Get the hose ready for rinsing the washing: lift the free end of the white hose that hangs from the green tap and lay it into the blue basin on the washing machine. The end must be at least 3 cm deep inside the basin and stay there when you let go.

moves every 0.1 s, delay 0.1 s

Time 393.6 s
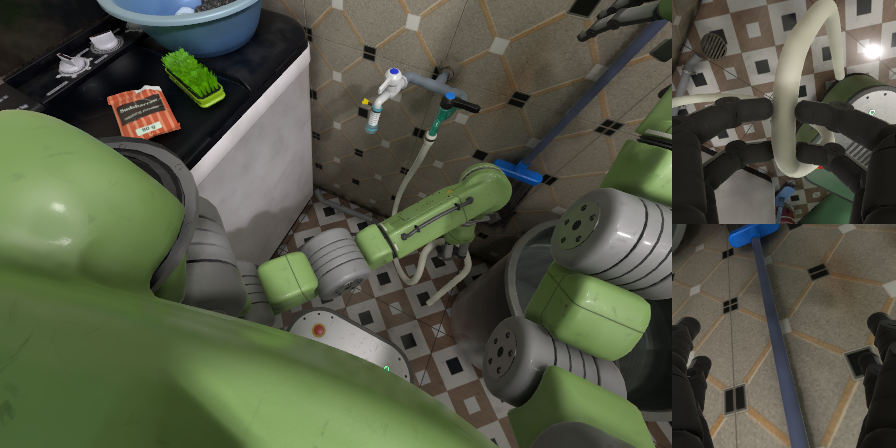C563 R614561353524584549429481568126t518426647i518574647m482574647r482426647e575566276 L569665318504600497507497400014t518514630i518485631m482486630r482516629e497608286

R498476499e500478501 L499475499e501478501
R498473499e501476501 L499473499e502476501
R499473499e501475501 L499473500e502475501
R499476499e501477501 L499475500e502476501
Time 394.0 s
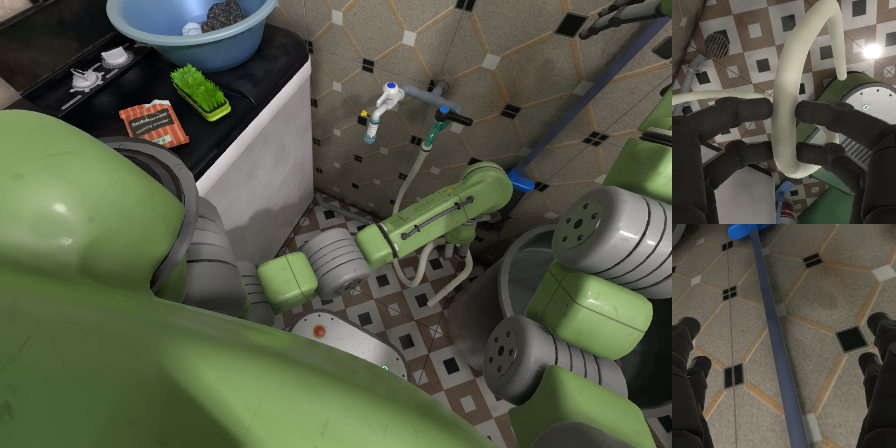C563 R614560353524584549429481568126t518426647i518574647m482574647r482426647e575565277 L569664318505600497507497400014t518514630i518485631m482486630r482516629e497608286

R499477499e500478501 L499476500e501477501
R498477499e500478501 L499477500e501478501
R498478499e500479501 L499478500e501478501
R498478499e501479501 L499478499e502478501
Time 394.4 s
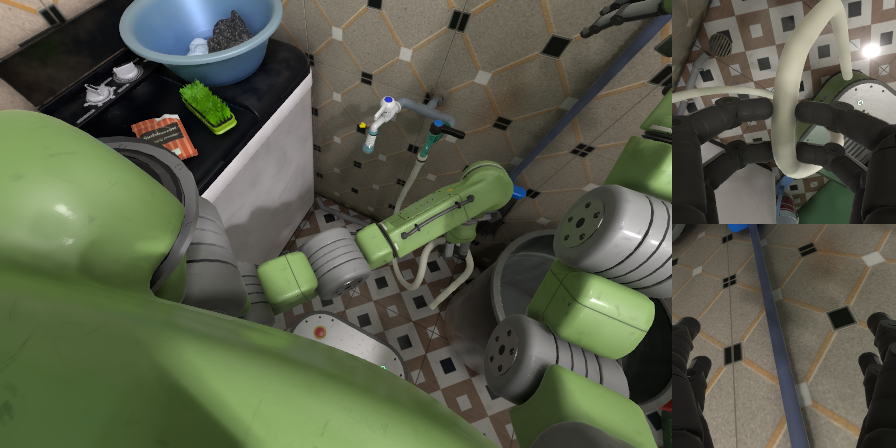C563 R614560353524584549429481568126t518426647i518574647m482574647r482426647e575564277 L569664318504600497507497400014t518514630i518485631m482486630r482516629e497608286

R499477499e501479501 L499477499e502478501
R499478500e501479501 L499478500e501479501
R499478500e500479501 L499478500e502479501
R498479499e500480501 L499478500e502479501
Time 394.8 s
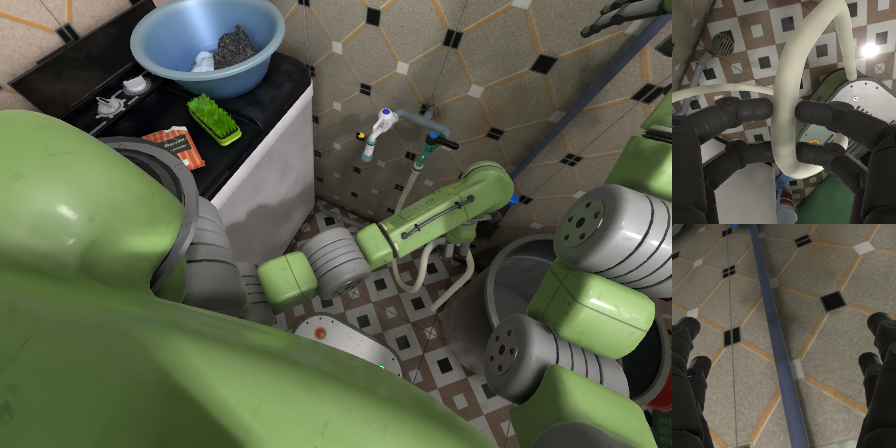C563 R614559353524584549429481568126t518426647i518574647m482574647r482426647e575564277 L569664318504600497507497400014t518514630i518485631m482486630r482516629e497608286

R498479499e500481501 L500479500e502479501
R498479499e501481501 L499480499e501480501
R499479499e501480501 L499479499e501480501
R499480499e501480501 L499479500e501480501
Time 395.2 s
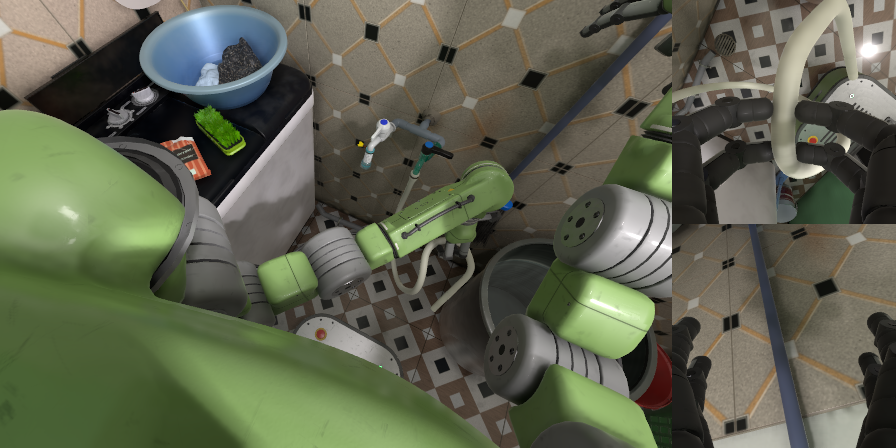C563 R614559353524584549429481568126t518426647i518574647m482574647r482426647e575564277 L569664318504600497507497400014t518514630i518485631m482486630r482516629e497608286

R499479499e501480501 L499479500e502480501
R498479499e501481501 L499479500e501480501
R498481499e500482501 L499480500e501481501
R498482499e500482501 L499481499e501481501
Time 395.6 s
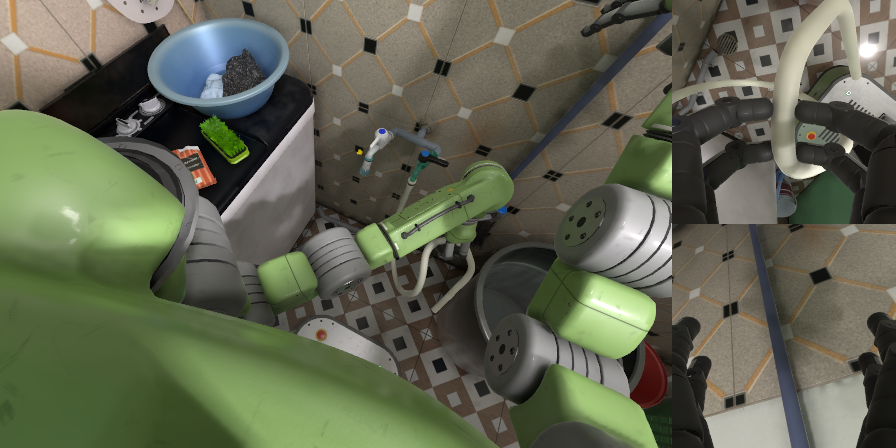C563 R614559353524584549429481568126t518426647i518574647m482574647r482426647e575564277 L569663318504600497507497400014t518514630i518485631m482486630r482516629e497608286

R499480499e501481501 L499480499e501481501
R499481499e501482501 L499481500e501481501
R499482499e501482501 L499481500e501481501
R498481500e500482501 L499480500e501481501
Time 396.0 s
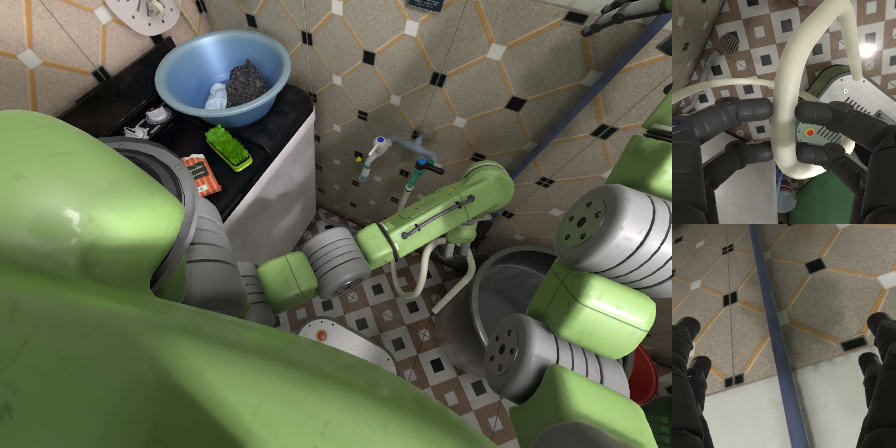C563 R614559353524584549429481568126t518426647i518574647m482574647r482426647e575564276 L569663318504600497507497400014t518514630i518485631m482486630r482516629e497608286

R498479499e501481502 L499479500e501481501
R498480499e501482502 L499480499e501481501
R499481499e501482501 L499481499e501481501
R499481499e500482501 L499481499e501482501
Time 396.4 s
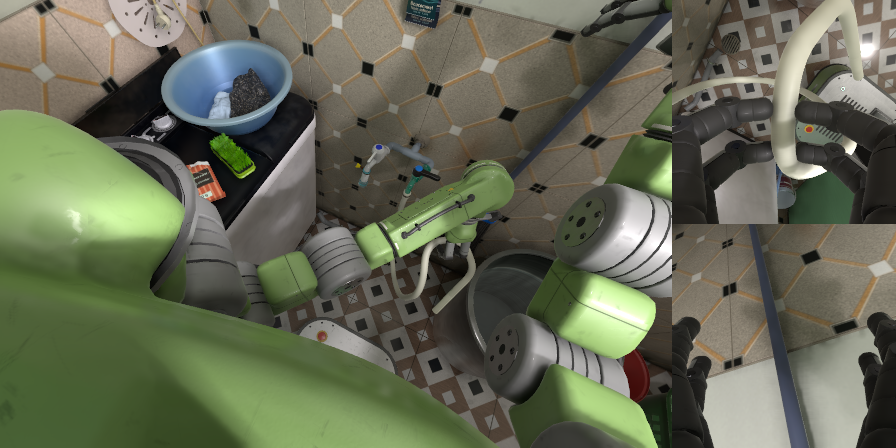C563 R614559353524584549429481568126t518426647i518574647m482574647r482426647e575564277 L569663318504600497507497400014t518514630i518485631m482486630r482516629e497608286

R498481499e500482501 L499481500e501482501
R498481499e500482501 L499481500e501482501
R498482499e501483501 L498482500e501482501
R498483499e501484501 L498483500e501483501
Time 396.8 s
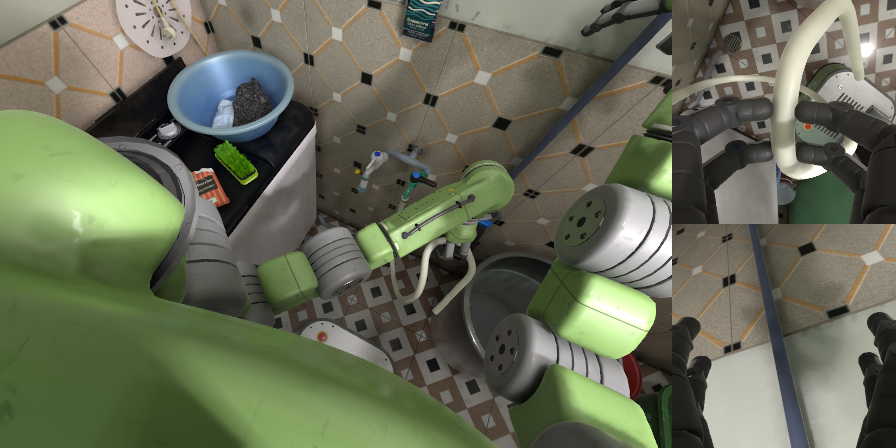C563 R614559353524584549429481568126t518426647i518574647m482574647r482426647e575563277 L569663318504600497507497400014t518514630i518485631m482486630r482516629e497607286

R499483499e501484501 L499483500e502483501
R499483499e501483501 L499482499e502483501
R498482499e501483501 L499481499e501483501
R498483499e500484501 L499483499e501484501
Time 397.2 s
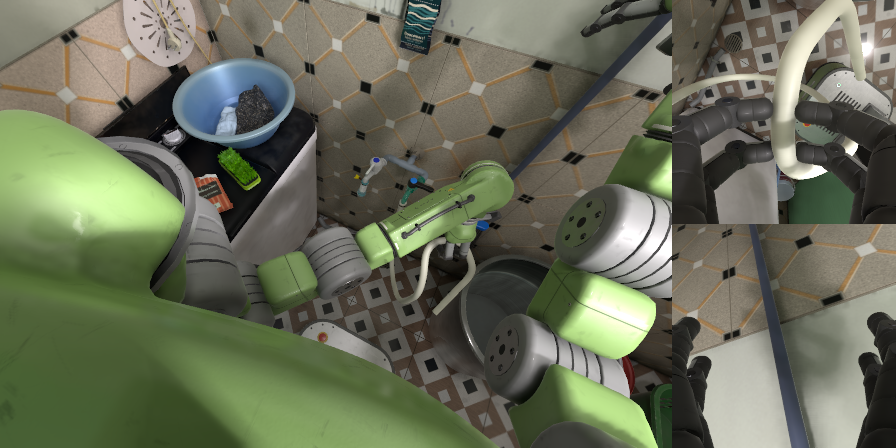C563 R614559353524584549429481568126t518426647i518574647m482574647r482426647e575564276 L569663318504600497507497400014t518514630i518485631m482486630r482516629e497608286

R498484499e501485501 L499484500e502484501
R498484499e501485502 L499483500e502484501
R499484499e501485502 L499483500e501484501
R499483499e501484501 L498483499e501484501
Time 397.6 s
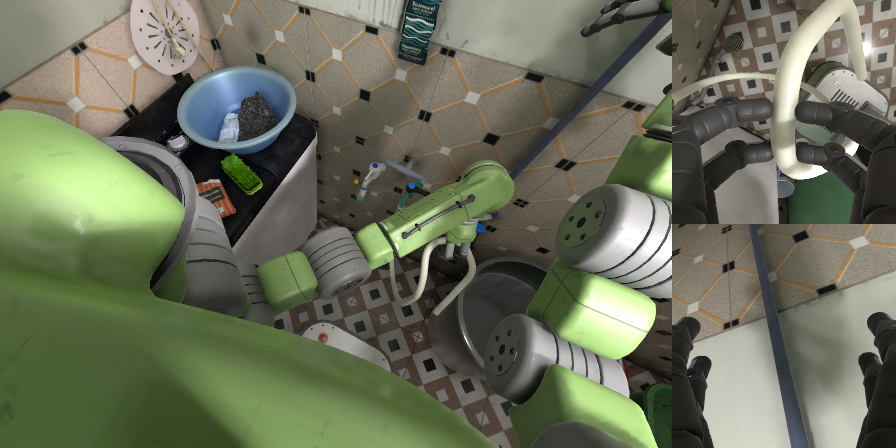C563 R614559353524584549429481568126t518426647i518574647m482574647r482426647e575564276 L569663318504600497507497400014t518514630i518485631m482486630r482516629e497607286

R498483499e500484501 L498483499e501484501
R498484499e500485501 L499484499e502484501
R498486499e500486501 L499486500e501484501
R498488499e500488500 L499488500e501486501
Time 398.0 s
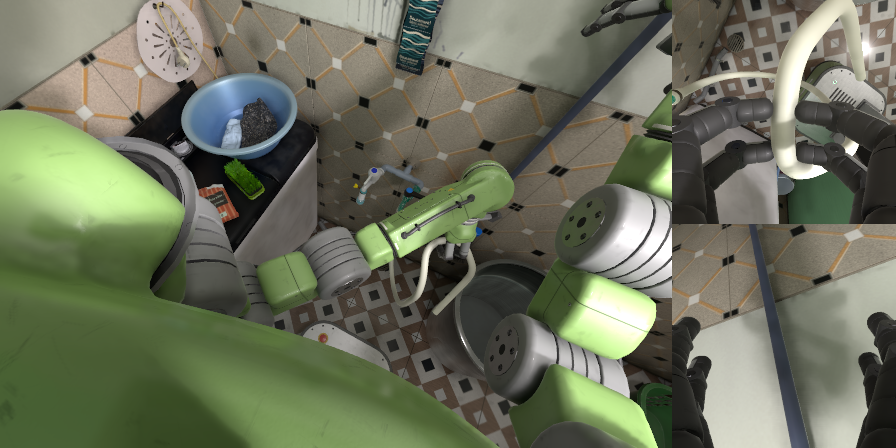C563 R614559353524584549429481568126t518426647i518574647m482574647r482426647e575564276 L569663318504600497507497400014t518514630i518485631m482486630r482516629e497607285

R498492499e500492501 L499491500e501489501
R499496500
Re501499501 Le501498500
hold
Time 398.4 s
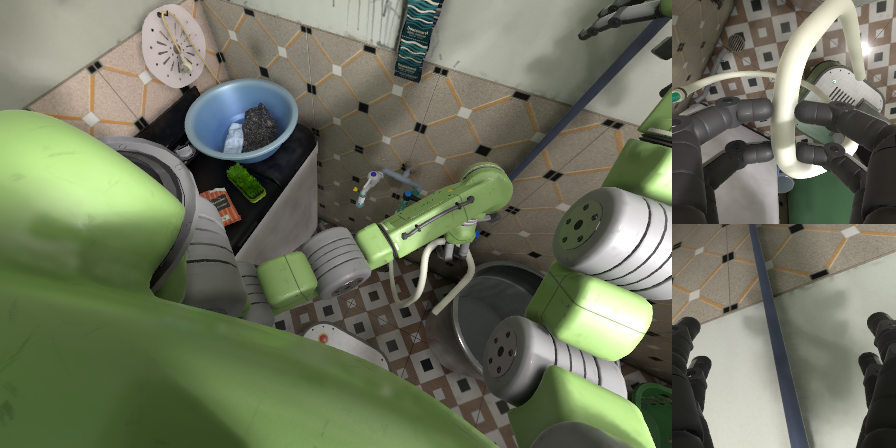C563 R614560353524584549429481568126t518426647i518574647m482574647r482426647e575565276 L569664318504600497507497400014t518514630i518485631m482486630r482516629e497607286

hold
R498499498 L498498499
hold
hold
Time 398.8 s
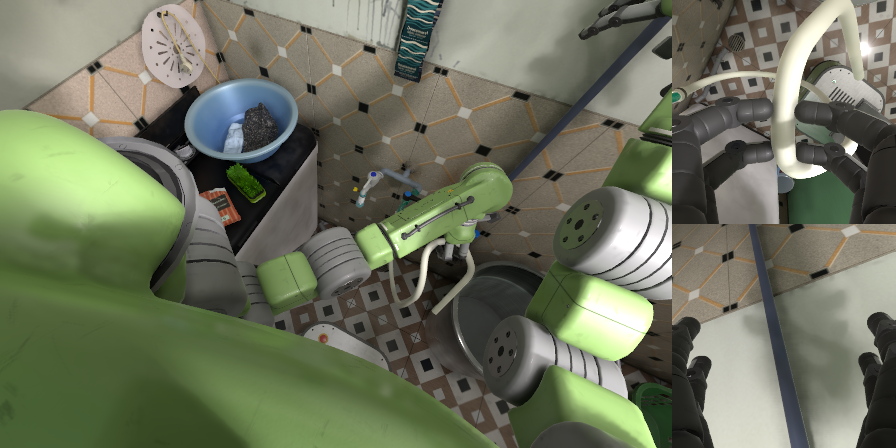C563 R614560353524584549429481568126t518426647i518574647m482574647r482426647e575565276 L569664318504600497507497400014t518514630i518485631m482486630r482516629e497607285

hold
hold
hold
hold
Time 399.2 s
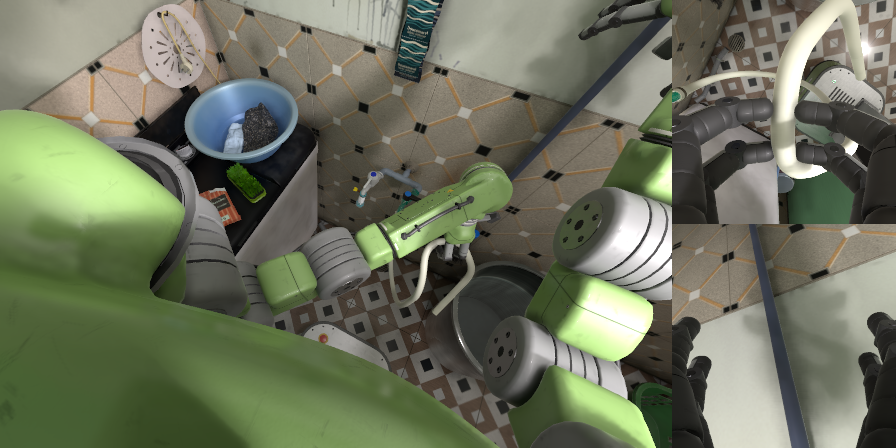C563 R614560353524584549429481568126t518426647i518574647m482574647r482426647e575565276 L569664318504600497507497400014t518514630i518485631m482486630r482516629e497607285

hold
hold
L489492508501509502500
L480484518502519503500
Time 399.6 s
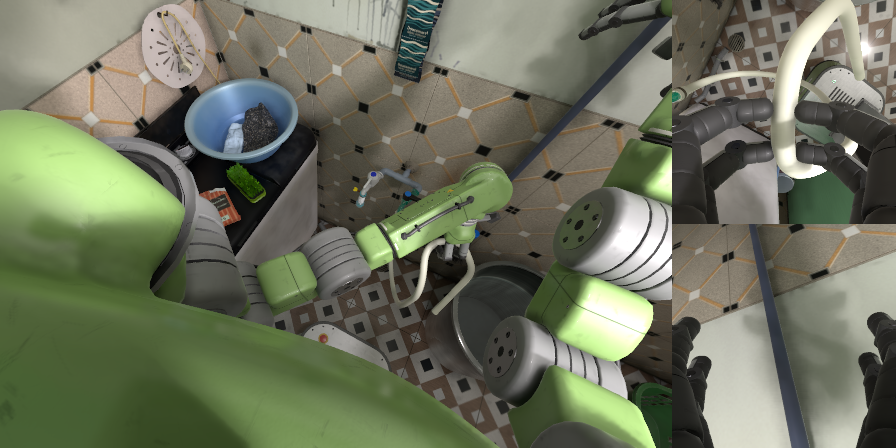C563 R614560353524584549429481568126t518426647i518574647m482574647r482426647e575565276 L569664318504600497507497400014t518514630i518485631m482486630r482516629e497607285

L474480524502524504500
L471479526502526504500
L470477527502526505500
L470477527501526505500
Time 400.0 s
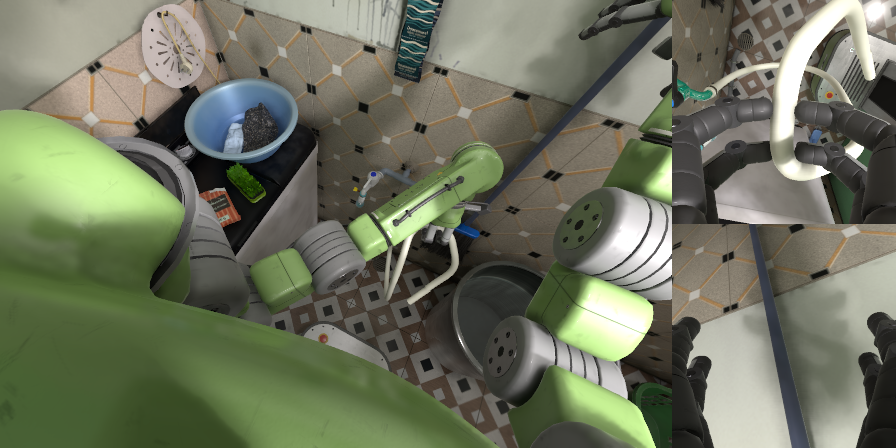C563 R614560353524584549429481568126t518426647i518574647m482574647r482426647e575565276 L559657327499600500475499403014t518514629i518485631m482486630r482516629e494606288

L470478527501527506500
L470478527501527506500
L470477527500527506500
L470478527499526507500
